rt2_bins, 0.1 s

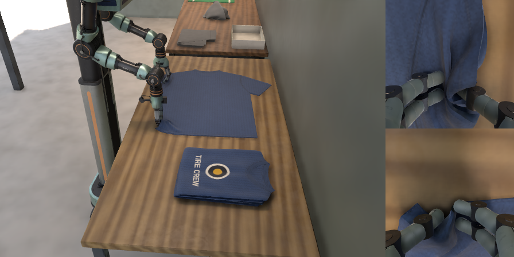R 258 -185 16, 1 0 -100, -16 99 -1, 12, tips 0 -16 145, 12 13 145, -12 13 145. L 177 232 17, 0 0 -100, -100 7 0, 13, tips 0 16 145, 12 -14 146, -12 -14 146. Base. Camera 628 -1482 924, -13 81 -58, 99 16 0

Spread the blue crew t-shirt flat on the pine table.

0 128 128 128 128 128 128 255 128 127 129 128 128 128 128 128 128 128 128 128 128 128 128 245 128 128 128 128 128 128 128 128 128 128 128 128
